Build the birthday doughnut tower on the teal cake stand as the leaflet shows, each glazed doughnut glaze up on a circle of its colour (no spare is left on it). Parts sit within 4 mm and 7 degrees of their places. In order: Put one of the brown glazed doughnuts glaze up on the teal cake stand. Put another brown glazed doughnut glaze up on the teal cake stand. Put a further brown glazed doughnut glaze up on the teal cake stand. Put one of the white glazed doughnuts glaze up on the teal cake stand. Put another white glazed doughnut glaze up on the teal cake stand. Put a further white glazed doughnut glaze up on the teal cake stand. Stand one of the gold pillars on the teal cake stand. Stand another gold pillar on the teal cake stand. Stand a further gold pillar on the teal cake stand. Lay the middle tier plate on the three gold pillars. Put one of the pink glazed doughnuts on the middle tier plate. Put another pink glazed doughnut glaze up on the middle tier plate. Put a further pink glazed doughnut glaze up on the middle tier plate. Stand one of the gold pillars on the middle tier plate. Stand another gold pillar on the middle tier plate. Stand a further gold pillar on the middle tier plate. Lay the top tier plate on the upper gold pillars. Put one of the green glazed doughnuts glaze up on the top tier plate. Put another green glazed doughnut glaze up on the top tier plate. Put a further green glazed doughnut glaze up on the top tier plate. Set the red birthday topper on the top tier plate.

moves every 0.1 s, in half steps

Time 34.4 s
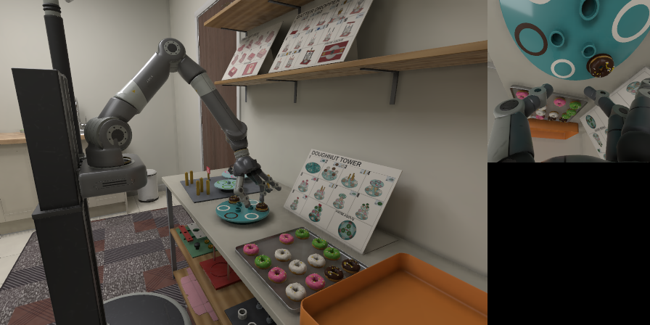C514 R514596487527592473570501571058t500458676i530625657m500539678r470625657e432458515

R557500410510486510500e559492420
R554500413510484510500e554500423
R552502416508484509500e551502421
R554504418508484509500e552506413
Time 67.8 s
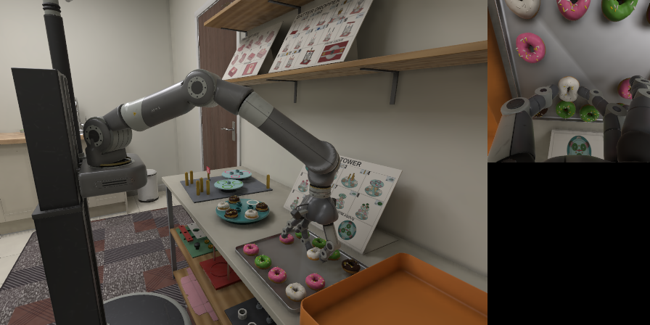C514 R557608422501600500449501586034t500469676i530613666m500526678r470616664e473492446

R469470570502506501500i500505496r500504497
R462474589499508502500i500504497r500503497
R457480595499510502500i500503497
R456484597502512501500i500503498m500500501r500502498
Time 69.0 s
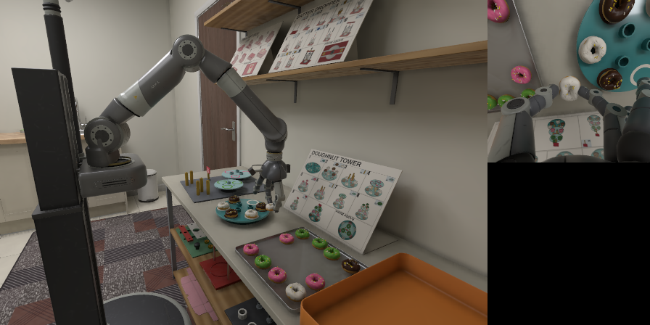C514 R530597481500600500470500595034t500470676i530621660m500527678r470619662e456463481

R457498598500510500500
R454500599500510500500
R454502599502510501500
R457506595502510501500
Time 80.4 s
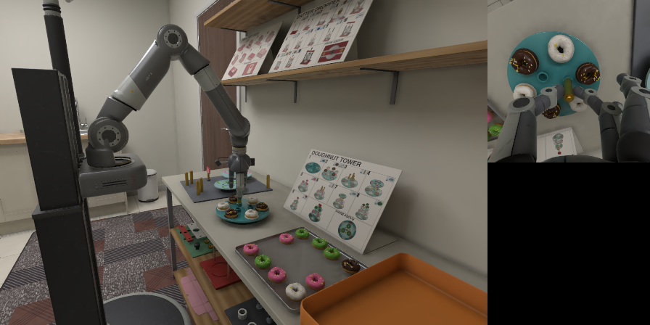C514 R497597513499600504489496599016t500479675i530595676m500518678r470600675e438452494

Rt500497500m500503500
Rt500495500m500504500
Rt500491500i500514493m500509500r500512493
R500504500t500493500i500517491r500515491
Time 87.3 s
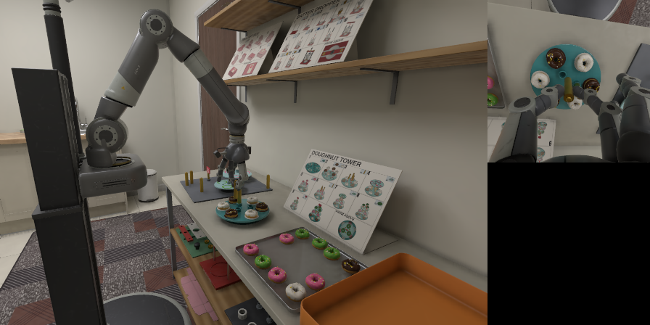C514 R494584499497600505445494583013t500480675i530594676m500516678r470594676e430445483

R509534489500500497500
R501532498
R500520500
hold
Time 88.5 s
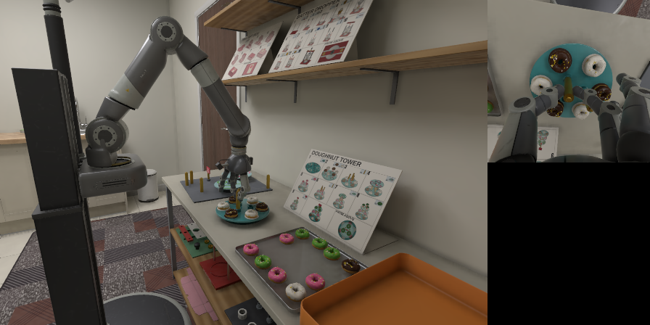C514 R496595498498600504445495583013t500480675i530594676m500516678r470594676e438449484

R500504500
hold
hold
R500506500
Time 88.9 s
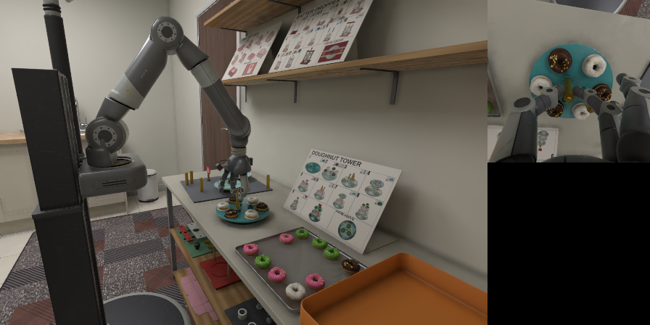C514 R496595498498600505445495583013t500480675i530594676m500516678r470594676e438449484

R500512500
R500516500
R500514500
hold
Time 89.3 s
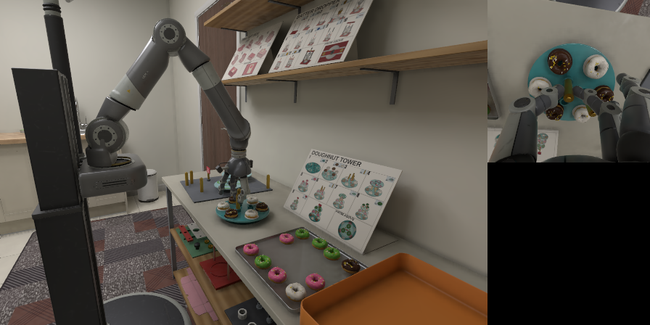C514 R496598498498600505445495583013t500480675i530594676m500516678r470594676e439450484

R500504500
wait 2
Rt500507497m500490496
Rt500502499m500496499
Rt500499500m500501500
Rt500498500m500502500
Rt500497500m500503500
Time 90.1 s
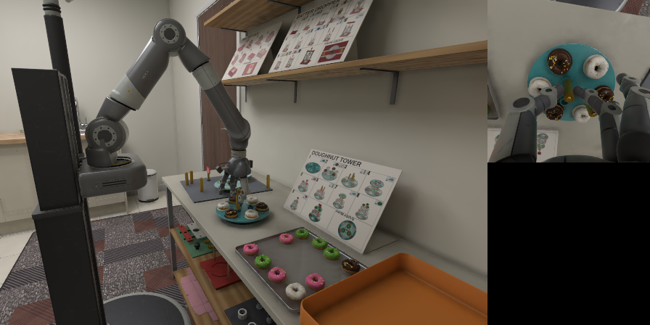C514 R496598498498600505445495583017t500479675i530594676m500519678r470594676e440450484

Rt500495500m500504500
Rt500490500i500514493m500510500r500514492
Rt500492500i500517491r500520489
Ri500521488m500506500r500520488
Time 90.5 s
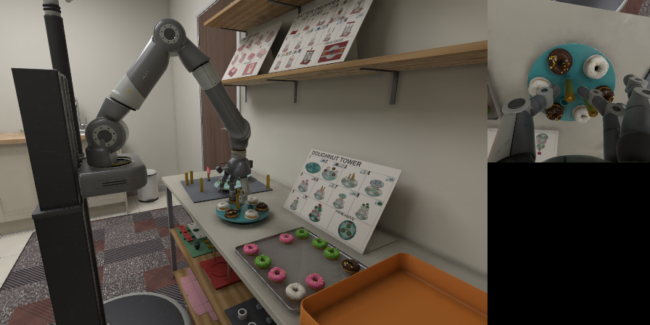C514 R496598498498600505445495583033t500471675i530607670m500527678r470609668e440450484

Ri500518488r500514491
R500500500i500513490r500512491
R500486500i500507494
R499470502i500504496
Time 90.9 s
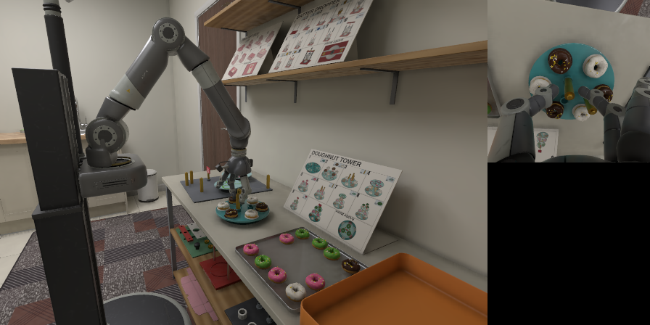C514 R496596498498600505445495583036t500469675i530621660m500528678r470623659e439450484

R495460504i500504496r500502498
R491458511
R478460531500504500500i500503497
R463466555499508502500
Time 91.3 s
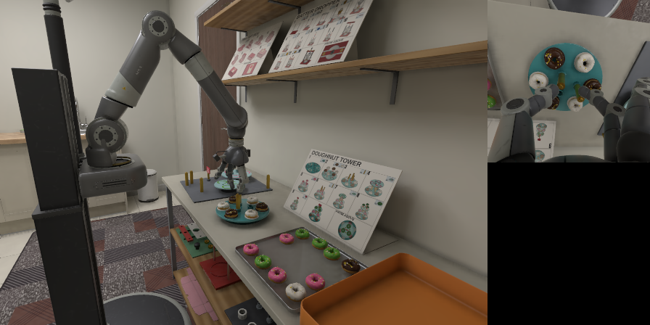C514 R492586503498600505447495584036t500469675i530621661m500528678r470624657e431445483

R448472574497510500500
R442478582497512500500i500503497e445480526
R440482585500512500500e450484525
R440488585500512500500
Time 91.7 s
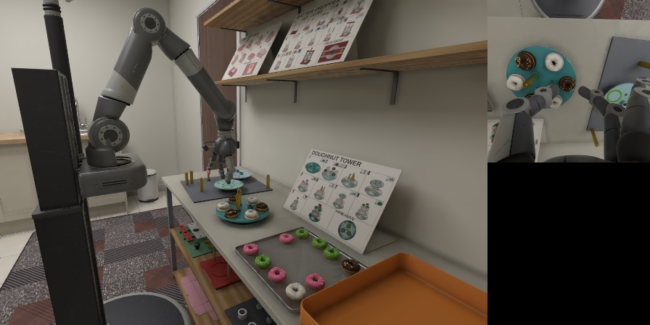C514 R480581521499600504455496589036t500469675i530620662m500528678r470625657e420441489

R441490586498512499500i500503497
R438494586497512500500
R438496586499512502500i500503497
R441498586500512500500i500506494
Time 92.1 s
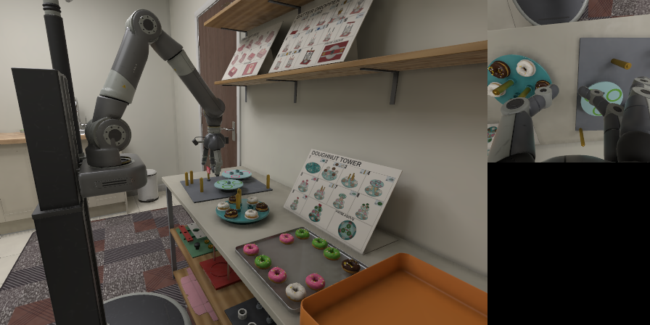C514 R466579540500600502464498593036t500469675i530618663m500528678r470625657e414440494

R441502586500512500500
R438506586500512500500
R440512585500514500500
R442520582499512502500
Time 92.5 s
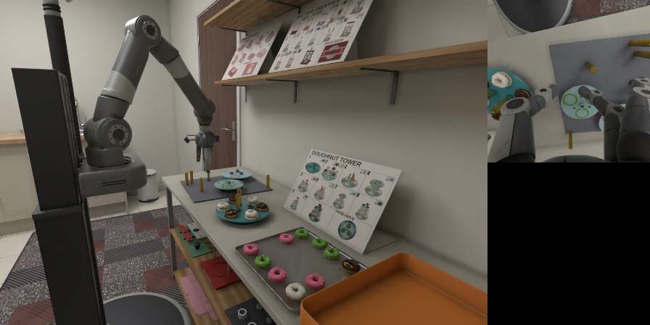C514 R453580559500600501473499596036t500469675i530619662m500528678r470625657e410442502

R447530575499510502500
R456540564500508500500
R471540541
R487534517503502500500
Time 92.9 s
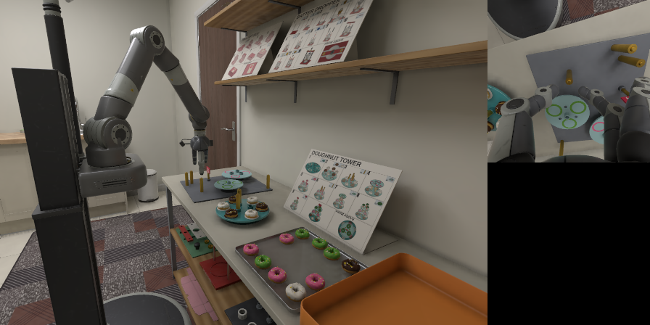C514 R445588571500600500478500598036t500469675i530619662m500528678r470625657e409447513

R496520505
hold
R500502500500500500500
hold
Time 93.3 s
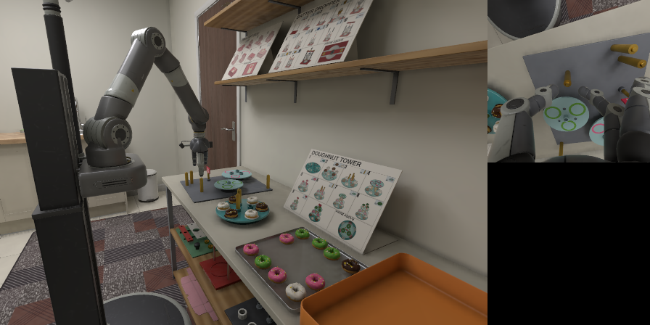C514 R445590571500600500479500598036t500469675i530619662m500528678r470625657e410448515

hold
R501516498e496504505
R501532496e502510514
R500546497e510516520
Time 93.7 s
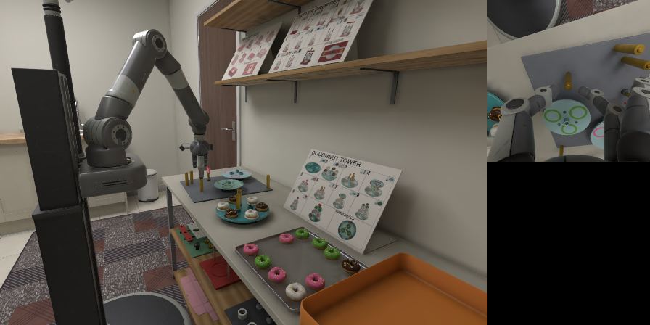C514 R445594570500600500479500598036t500469675i530619662m500528678r470625657e410449517

R501550498e513518523
R500546500
R500534500500498500500
R500520500
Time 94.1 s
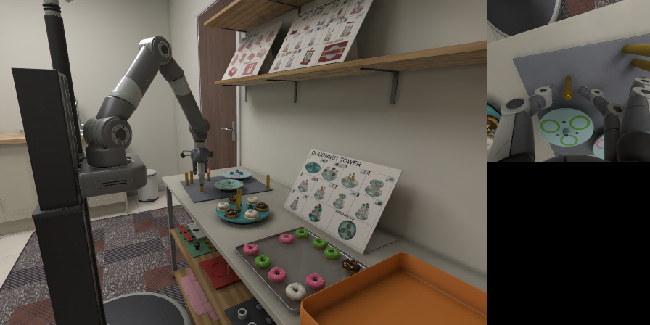C514 R445603570500600500478500598036t500469675i530619662m500528678r470625657e413454522

hold
hold
hold
Rt500507500m500492500
Rt500511500m500488500
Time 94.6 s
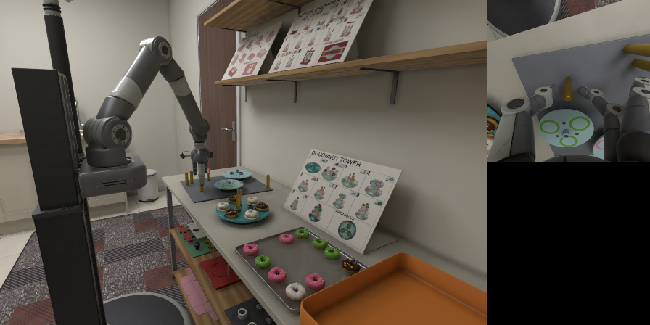C514 R445603570500600500478500598030t500472675i530619662m500525678r470625657e413454522

Rt500511500m500488500
Rt500510500m500495500
Rt500504500m500495500
Rt500500499m500495498r500499501
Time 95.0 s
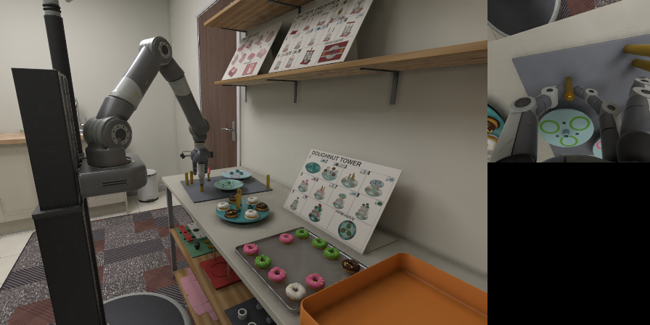C514 R445603570500600500478500598015t500480676i530619662m500518679r470625657e413454522

Rt500503498i500503497m500489495r500495504
Rt500507497i500499501m500484494r500493506
Rt500509497i500495504r500493506
Ri500494505m500487495r500492506
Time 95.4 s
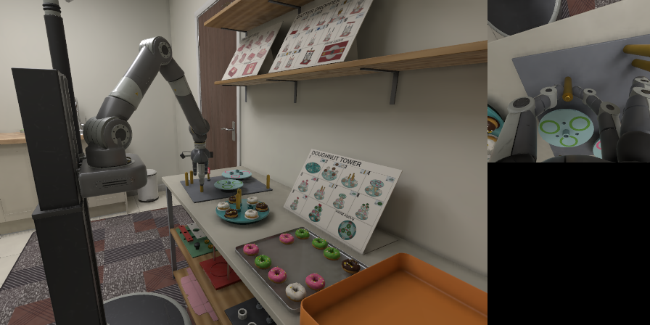C514 R445603570500600500478500598013t500479675i530616664m500515678r470619662e413454522

R500494500i500494505r500492506
R500478500t500509497i500495504r500492506
R504464495i500496503r500492505
R511458486r500492505
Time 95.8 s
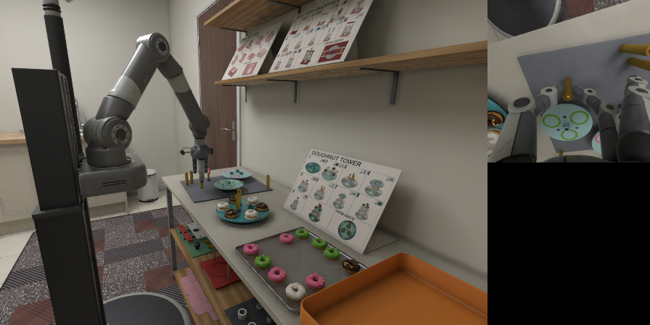C514 R445598570500600500478500598013t500479675i530610669m500515678r470610669e412452519

R526454472r500493504
R545452454r500493504
R559452440502500501500
R566456434r500495502
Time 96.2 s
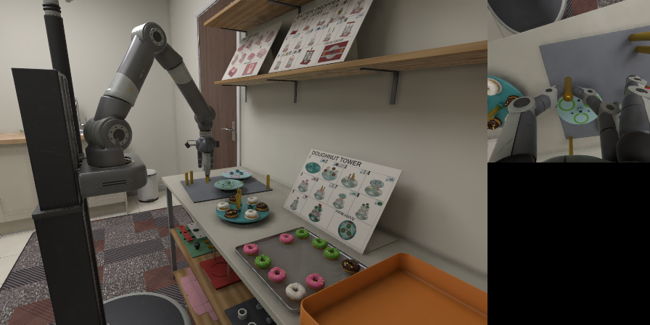C514 R456586559500600501478499597013t500480675i530609670m500515678r470600674e413446509

R568462431
R571466431r500497501
R572468429500502500500r500496502
R571470428
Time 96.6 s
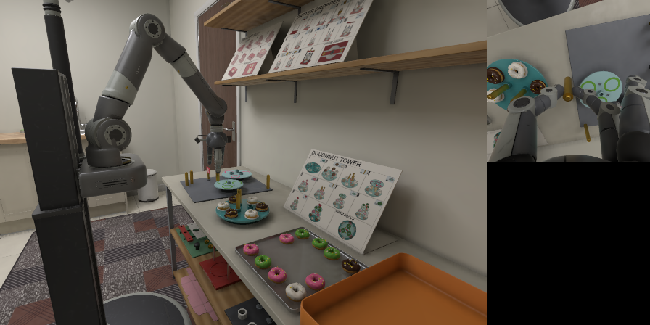C514 R472578543500600502478498598013t500480675i530609670m500515678r470596676e415442498

R571474428500500500500
R573478428
R573484428502500501500e516500479
R573488425
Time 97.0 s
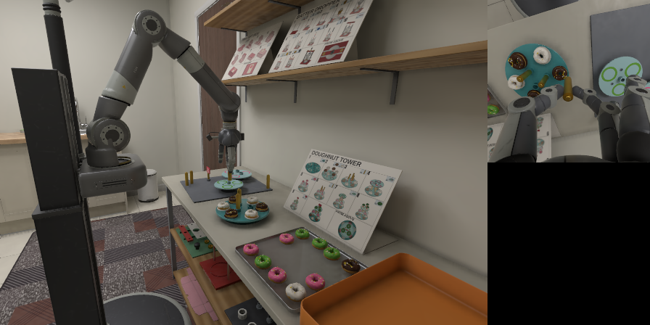C514 R487573527499600503478496597013t500480675i530609670m500515678r470594677e419442492

R573494425
R575502426
R572520429
R566538434
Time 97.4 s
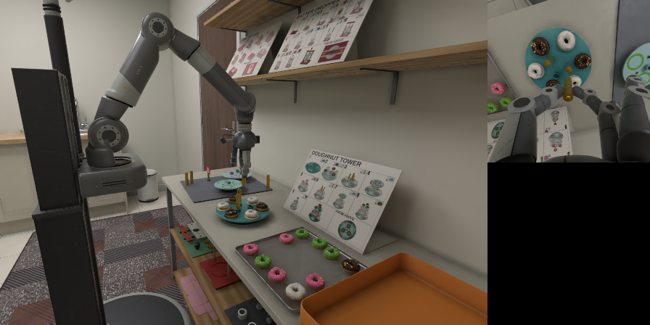C514 R502574513499600503478497597013t500480675i530609670m500515678r470594677e428445489

R549554449501500498500
R529566469
R514564485
R504550498
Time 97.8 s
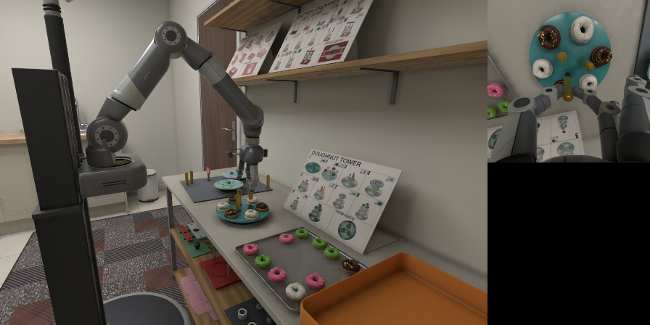C514 R509588505499600504478496597013t500480675i530609670m500515678r470594677e439451489

R499530502
hold
R500504500
R500502500
hold
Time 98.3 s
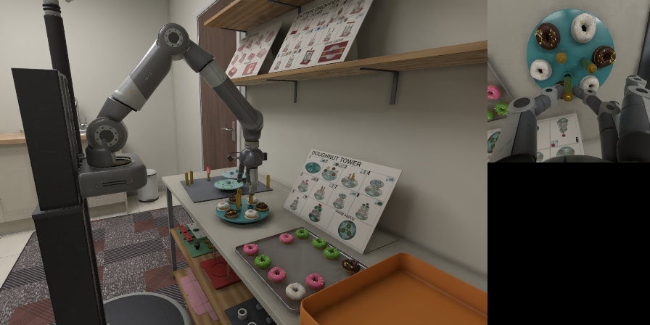C514 R509590505499600504478496597013t500480675i530609670m500515678r470594677e441453489

R500506500
R500512500
R500518500
R498516499
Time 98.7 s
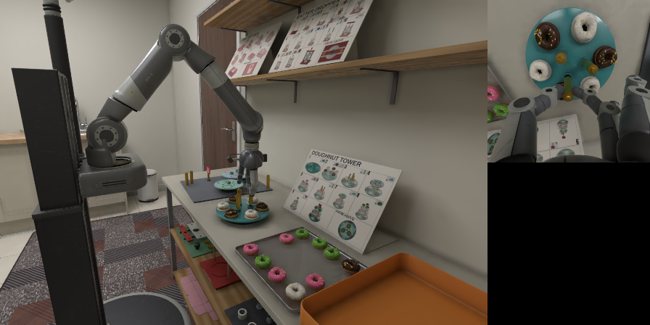C514 R509592505499600504478496597013t500480675i530609670m500515678r470594677e442453490

R498516499
R500516500
R500512500
hold
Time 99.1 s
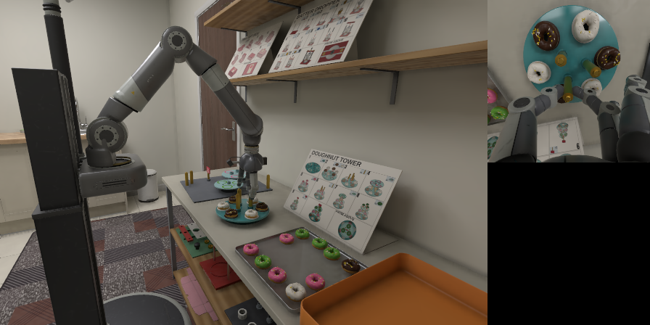C514 R509595505499600504478496597013t500480675i530609670m500515678r470594677e443455490

R500502500
hold
hold
R500508500
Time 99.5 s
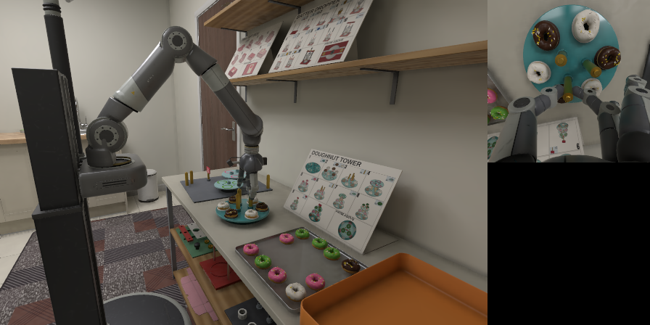C514 R509595505499600504478496597013t500480675i530609670m500515678r470594677e444455490

R500512500
R500514500
R500514500
hold
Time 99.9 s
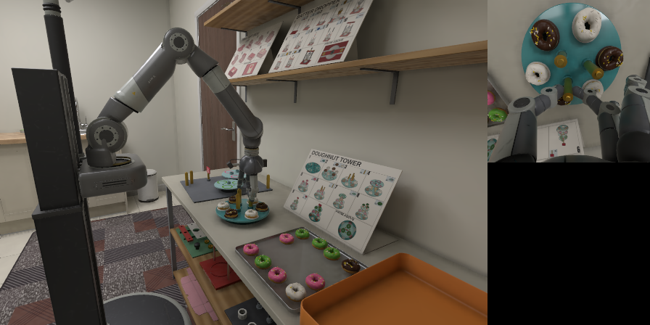C514 R509597505499600504478496597013t500480675i530609670m500515678r470594677e445456490

hold
hold
Rt500507497m500490496
Rt500502499m500497499
Rt500499500m500501500
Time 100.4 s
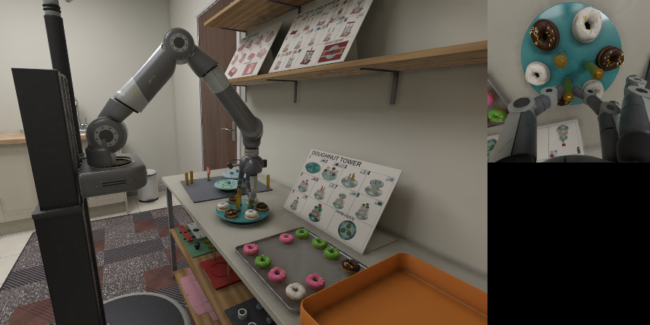C514 R509597505499600504478496597013t500480675i530609670m500516678r470594677e445456490

Rt500497500m500502500
Rt500496500m500503500
Rt500495500m500504500
Rt500491500i500508494m500510500r500515492
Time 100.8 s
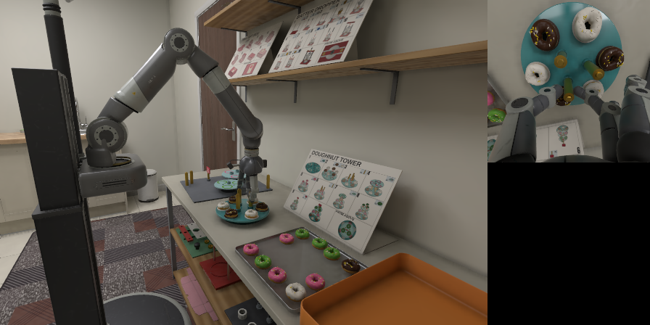C514 R509598505499600504478496597019t500477675i530609670m500519678r470594677e445456490

Rt500493501r500520488
Rr500521487
Ri500509493r500516489
R500500500t500499500i500509493r500511492
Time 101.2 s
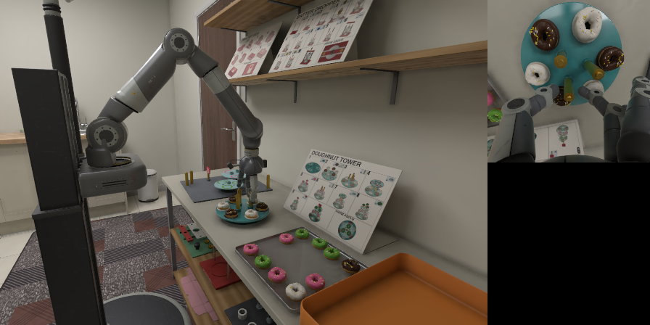C514 R509598505499600504478496597035t500470676i530617664m500528678r470617663e445456490

R500488500r500507494
R499470502r500504496
R498454506i500502498e469476501
R496446515
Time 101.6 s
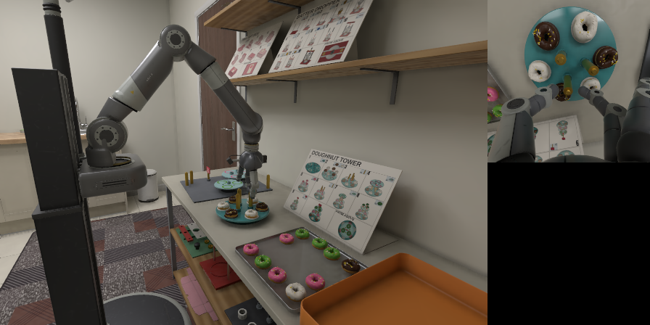C514 R509591505500600504478496597036t500469676i530623659m500528678r470624658e441453490

R493452542r500501499
R489464570i500503497
R485476592
R483486601499500502500
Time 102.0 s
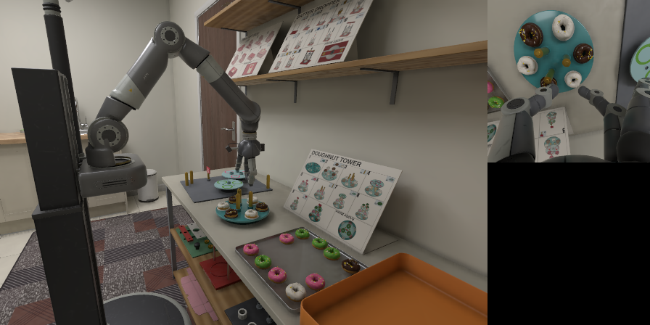C514 R507582519500600504478496597036t500469676i530622659m500528678r470624657e435450494

R482492602499498502500
R482498602
R482502602498498499500
R483504601
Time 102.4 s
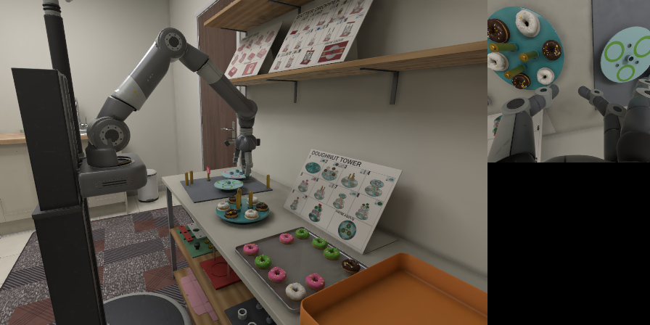C514 R503581542499600502477497597036t500469676i530622659m500528678r470624657e434453504

R483506603e489522550
R482508602500498500500
R482508602
R483510601
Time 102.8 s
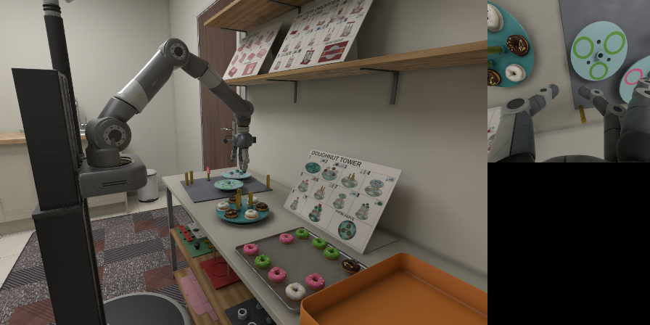C514 R499582565499600502476498597036t500469676i530622659m500528678r470624657e433459515

R483512601500498500500
R482514602
R482516602
R483516601501498498500
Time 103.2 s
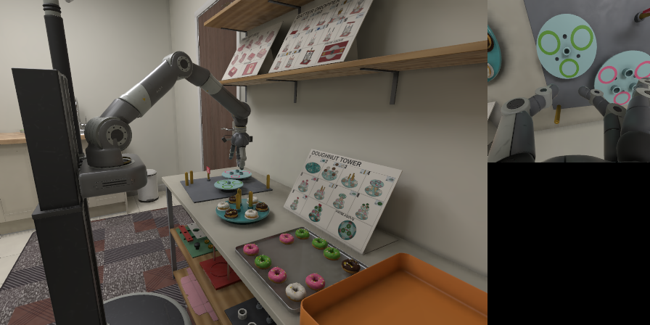C514 R495584587499600501475499597036t500469676i530622659m500528678r470624657e433469527

R483518601
R483520601501498498500
R483522601
R486524597498498499500
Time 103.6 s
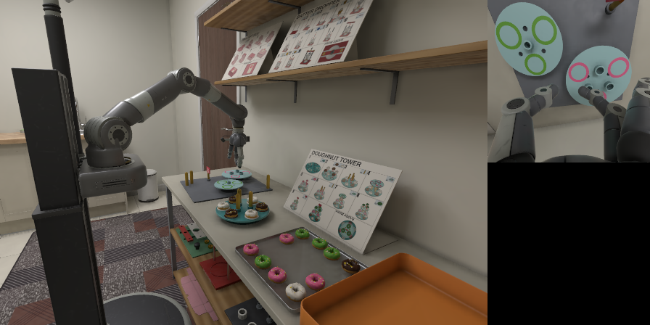C514 R492588607499600500474499597036t500469676i530622659m500528678r470624657e433484538

R485528592
R485532582
R490528555
R496524532
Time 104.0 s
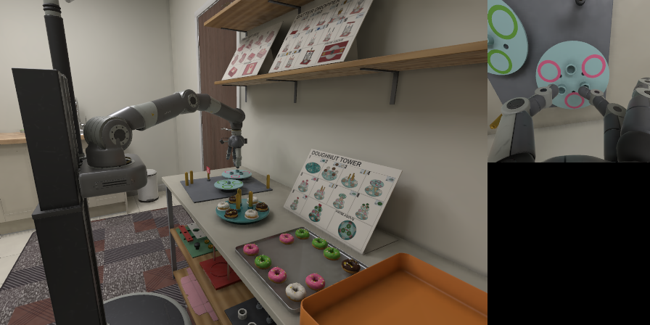C514 R489594627500600499473501596036t500469676i530622659m500528678r470624657e434505548

R499514514
hold
hold
hold
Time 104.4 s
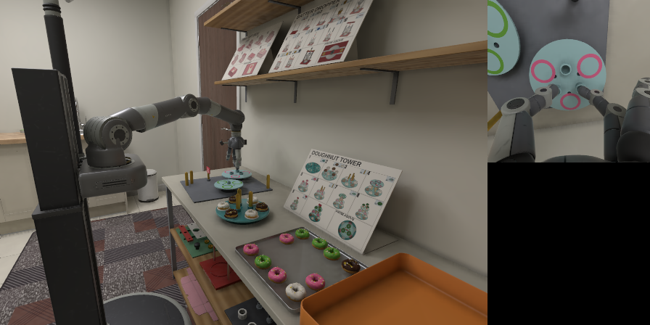C514 R488596629500600499473500596036t500469676i530622659m500528678r470624657e434508549

hold
hold
Rt500495501m500505501
Rt500473504i500502497m500527503r500499501
Rt500442498i500503497m500554499r500496502
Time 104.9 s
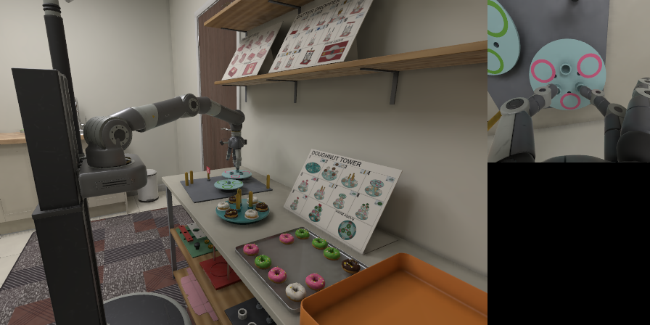C514 R488596629500600500473500596049t500463677i530622660m500535680r470624657e434508549

Rt500427487i500501498m500577485r500495503
Rt500435478i500503496m500553486r500496502
Rt500458478i500503496m500538482r500498501
Rt500478485i500503496m500518488
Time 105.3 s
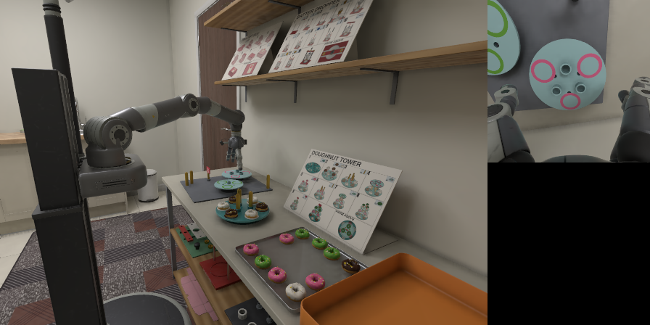C514 R488596629500600500473500596152t500395667i530619662m500603670r470619660e434508548

Rt500491493i500503496m500512492
Ri500503496
Rt500499499i500503496
R500506500t500513511i500489506m500485510r500483511
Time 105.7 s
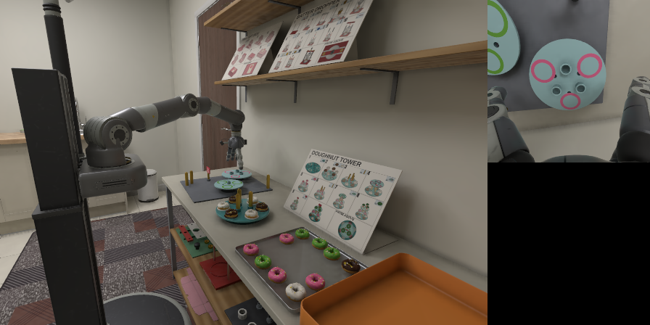C514 R488596629500600500473500596152t500382658i530617664m500617661r470618660e434508549

R501520498t500506505i500496500m500493504r500491504
R502536497t500500499i500501497m500499500r500499500
R504550498t500495496i500505494
R503554500t500495496
